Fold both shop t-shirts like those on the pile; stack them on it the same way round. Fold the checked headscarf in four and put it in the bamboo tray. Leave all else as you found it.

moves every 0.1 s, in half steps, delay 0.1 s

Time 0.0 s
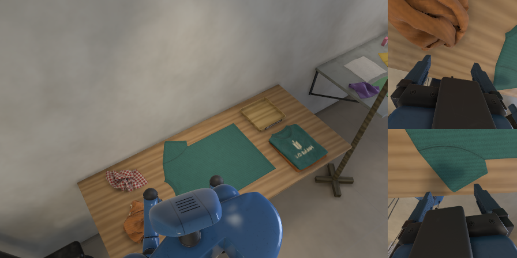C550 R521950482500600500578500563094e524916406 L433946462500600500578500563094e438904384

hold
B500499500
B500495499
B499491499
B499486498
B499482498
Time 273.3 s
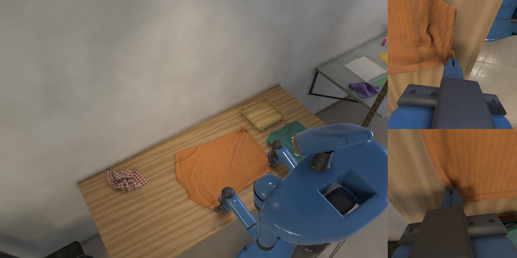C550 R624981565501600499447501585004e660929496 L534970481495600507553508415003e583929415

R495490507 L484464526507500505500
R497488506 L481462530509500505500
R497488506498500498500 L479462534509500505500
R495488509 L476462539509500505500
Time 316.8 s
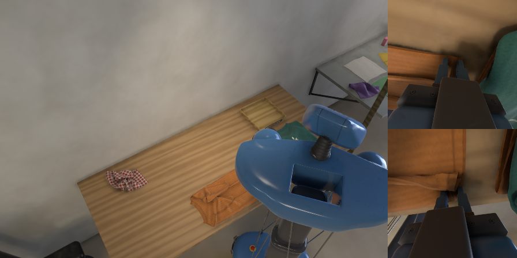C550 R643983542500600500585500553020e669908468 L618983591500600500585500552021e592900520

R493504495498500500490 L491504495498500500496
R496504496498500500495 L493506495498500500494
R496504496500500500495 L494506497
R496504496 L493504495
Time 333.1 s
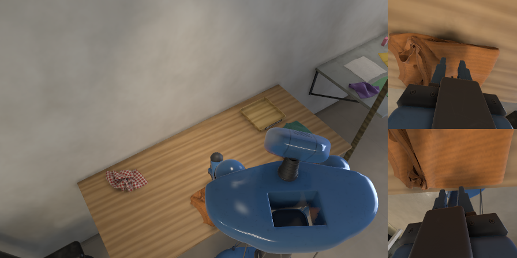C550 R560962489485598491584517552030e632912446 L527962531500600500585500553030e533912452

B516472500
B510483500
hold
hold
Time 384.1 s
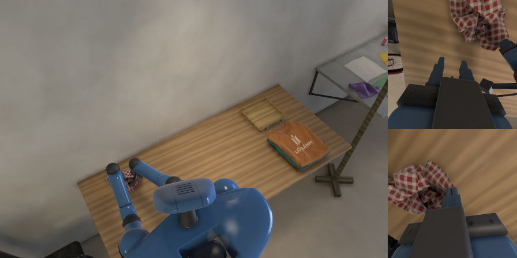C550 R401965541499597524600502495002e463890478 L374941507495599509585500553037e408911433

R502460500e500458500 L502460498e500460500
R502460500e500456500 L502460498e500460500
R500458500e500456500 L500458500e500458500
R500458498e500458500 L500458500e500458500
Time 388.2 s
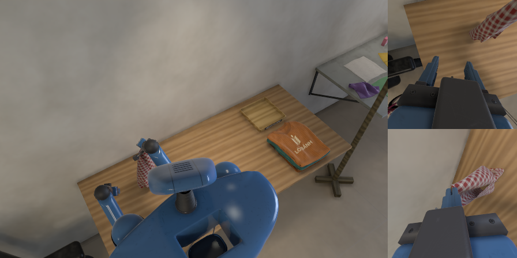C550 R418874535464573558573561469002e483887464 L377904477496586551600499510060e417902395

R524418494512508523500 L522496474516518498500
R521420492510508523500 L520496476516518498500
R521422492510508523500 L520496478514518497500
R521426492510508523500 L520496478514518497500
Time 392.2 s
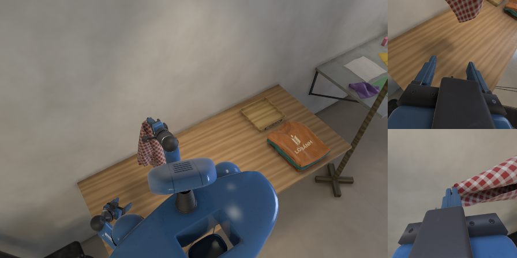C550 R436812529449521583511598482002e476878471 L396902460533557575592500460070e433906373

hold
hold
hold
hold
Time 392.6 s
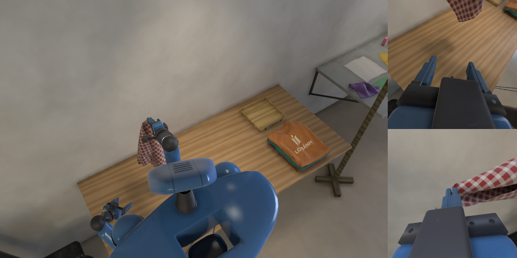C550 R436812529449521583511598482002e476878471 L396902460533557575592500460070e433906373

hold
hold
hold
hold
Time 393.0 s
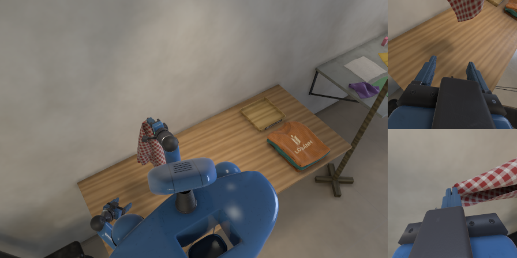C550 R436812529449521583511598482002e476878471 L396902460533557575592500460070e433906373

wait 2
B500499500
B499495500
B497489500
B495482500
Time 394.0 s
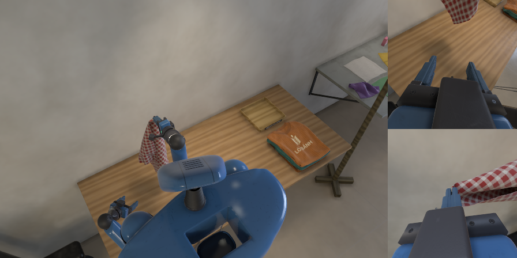C550 R446812532449521583511598482002e487878474 L406902463533557575592500460070e443906376

B489456501
B488453501
B487450501
B486448501
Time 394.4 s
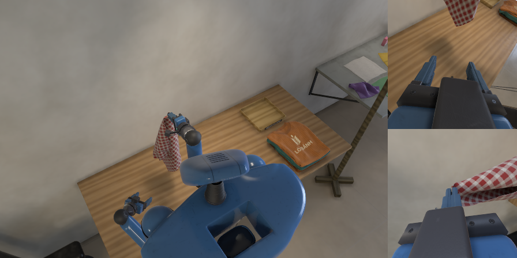C550 R467812538448521583511598482002e511878482 L428902469532557576592500461070e468906384

B486447501
B486447501
B486448501
B486448501
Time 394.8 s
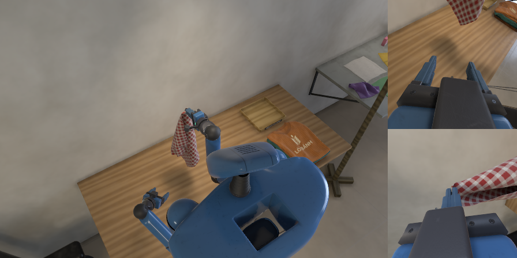C550 R488812544448521583511598482002e528878487 L448902475532557576592500461070e486906389

B487451501
B488455501
B489458501
B490462500
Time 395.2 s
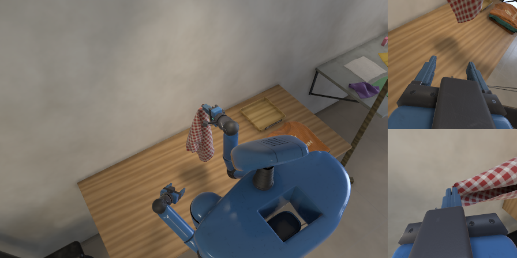C550 R509812551448521583511598482002e549878493 L470902482532557576592500461070e507906395

L498500498 B491468500
B493474501
B495479501
B496485500
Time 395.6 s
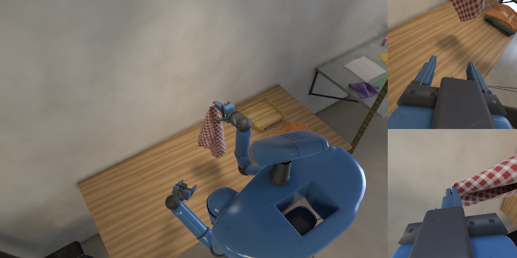C550 R525812556447521583511598482002e566878499 L486901486531557576592500462070e524906400

B498492500
hold
hold
hold
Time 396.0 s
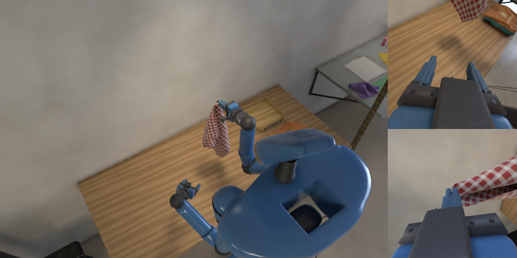C550 R528812557447521583511598482002e568878499 L489901487531557576592500462070e526906401

hold
hold
hold
hold
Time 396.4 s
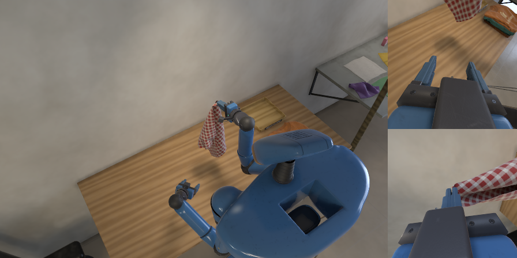C550 R526812556448521583511598482002e568878499 L488902487532557576592500462070e526906401

hold
hold
hold
hold
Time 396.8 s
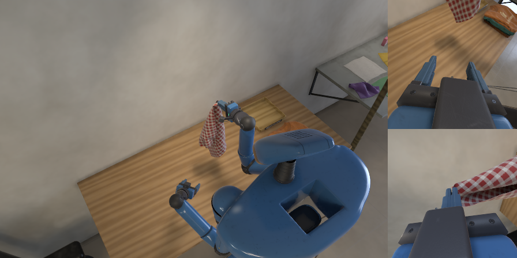C550 R527812556448521583511598482002e568878499 L488902487532557576592500462070e526906401

hold
hold
hold
hold
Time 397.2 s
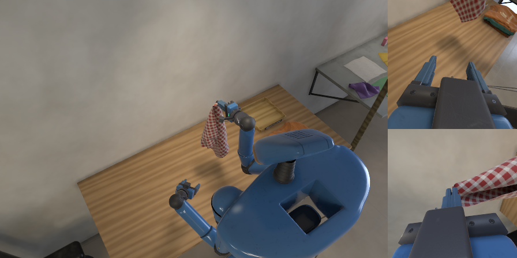C550 R527812556448521583511598482002e568878499 L488902487532557576592500462070e526906401

hold
hold
R498500498500496500500 L498500500
R496500496500490500500 L494498501500502500500
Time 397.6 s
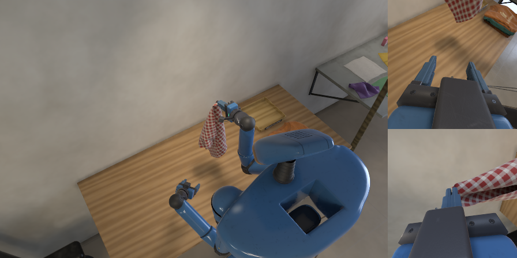C550 R527812556448521583511598482002e568878499 L488902487532557576592500462070e526906401

R494500497500488500500 L492498501
R494498497500488500500 L492500501500502500500
R494498497500488500500 L492500501500504500500
R491500495500486500500 L492498501
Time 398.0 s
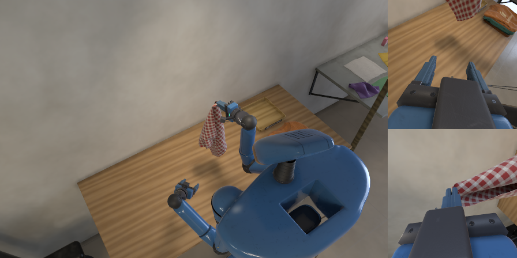C550 R525812556440521577513598483002e570878502 L486902487533557575592500460070e523906402

R491500493500484500500 L490498501500502500500
R491500493500482500500 L490498501500504500500
R489498493500480500500 L490498501500504500500
R489500493500478502500 L488498501500504500500
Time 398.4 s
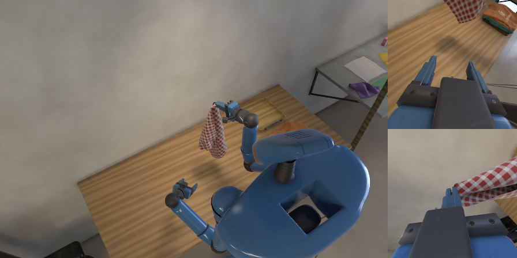C550 R523812554432521571515598485002e572878504 L484901487535557575591500458070e521906404

R489500493500476502500 L486498501502506500500
R487500491500476500500 L486500501
R487498491500474500500 L486500503500504500500
R487498489500472500500 L486498503500506500500
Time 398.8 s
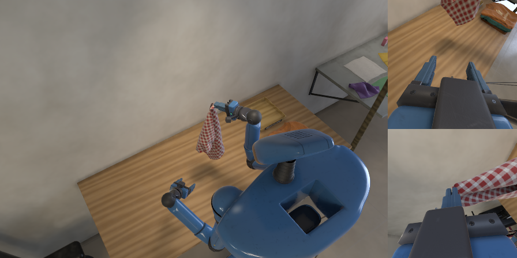C550 R521812553421521558517598487002e576878508 L481901488537556574589500455070e518906406

R487500489500470500500 L486496503500506500500
R487500489500470500500 L486498503500506500500
R487500489500470500500 L486498505500506500500
R487500489500468500500 L487498507500506500500
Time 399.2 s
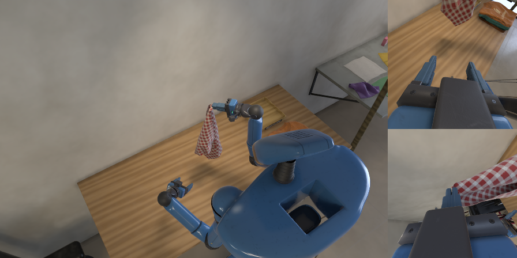C550 R518812550410521539519598491002e581877512 L478901489541556572587500451070e514905408

R487500487500468500500 L489498507500508500500
R489498487500468500500 L491498507502508498500
R491498485500468500500 L491496507502506500500
R491500485500468500500 L490498505502506500500
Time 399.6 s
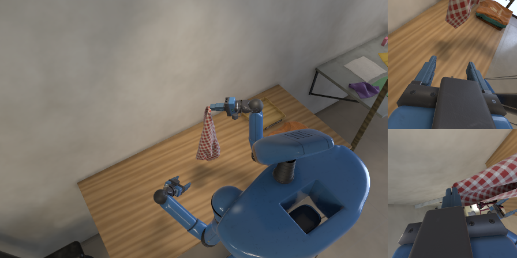C550 R515812547403521514521598497002e584875517 L475900490546555570584500445070e509904411

R492500485500470502500 L491498507502506500500
R494498484500472502500 L491498507500506500500
R494498484500474500500 L492498505500506498500
R497500486500476500500 L492498505500506498500
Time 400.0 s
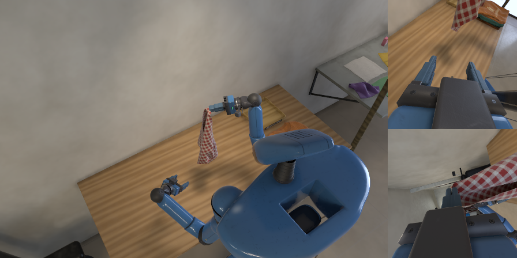C550 R513812544402520492520598501002e585872520 L473900492549555568581500441070e505903414

R497500486500476500500 L494498505502504500500
R497498486500478500500 L495496507502504500500
R499498488500480500500 L494498505500504500500
R499500488500482500500 L496498504500504500500
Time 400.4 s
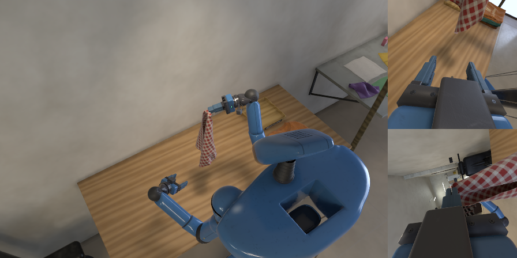C550 R512812541405520475520598505002e585870522 L472900493552554567579500439070e502902415

R499500490500484500500 L496498504500504500500
R499500490500486500500
R499498490500486500500 L498500502502502500500
R499498492500488500500 L498498502502502500500
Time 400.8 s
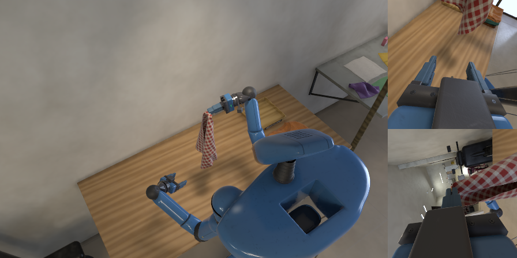C550 R512812539409520465519598507002e584868523 L471900494553554565577500437070e501901416

R499500492500488500500 L496498502500502500500
R501500492500490500500 L498498502500502500500
R500500496500494500500 L498500502500502500500
L500500500
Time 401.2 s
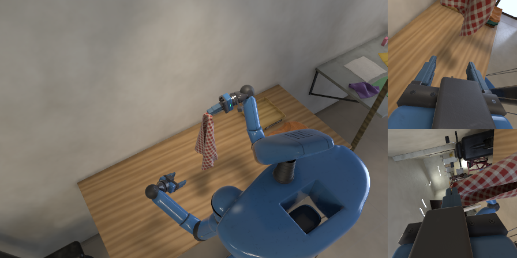C550 R512812538412520457519598509002e584866524 L470899495555553565576500435070e500901417

hold
R502498498
hold
hold
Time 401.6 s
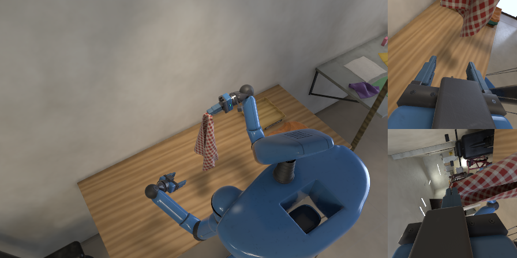C550 R512812538412520456518598509002e583866524 L470899495555553564576500435070e500900417

hold
hold
hold
hold
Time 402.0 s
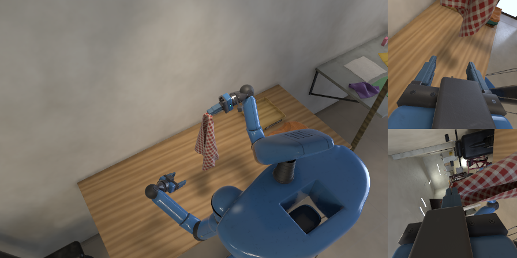C550 R512812537412520456518598509002e583866524 L470899495555553564576500435070e500900417

hold
hold
hold
hold
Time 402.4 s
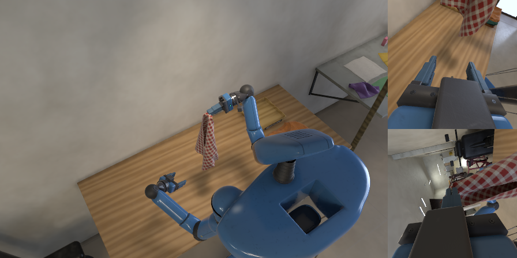C550 R512812537412520456518598509002e583866524 L470899495555553564576500435070e500900417

hold
hold
hold
hold
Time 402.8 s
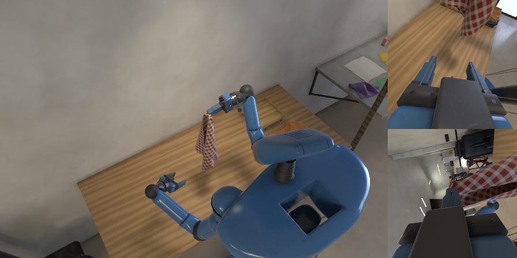C550 R512812537412520456518598509002e583866524 L470899495555553564576500435070e500900417

hold
hold
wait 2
R500496500 L500498502499500494500
R500492500 L501496506499500490500
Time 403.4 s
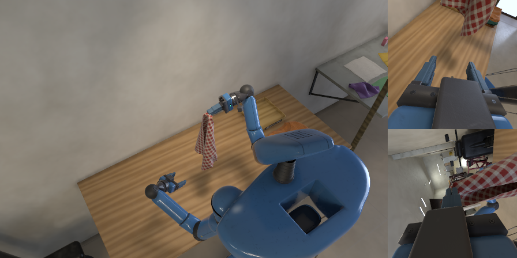C550 R512812538412520456518598509002e583866524 L470899495556552564576499435070e499900417

R500490500 L501496506499500488500
R500490500500500502500 L503496506499498488500
R500488500 L503496508499498486500
R502488500 L503496508497500486500
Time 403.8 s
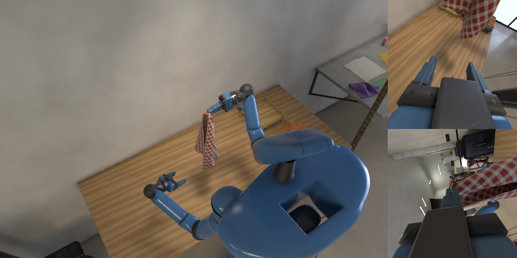C550 R511810538412520456518598509002e583865525 L471899496559548564576492436070e498900418

R502488498 L503494508497500486500
R500486498498500502500 L503494510498498484500
R500484500 L503494512498498482500
R500484500 L505492512496498480497
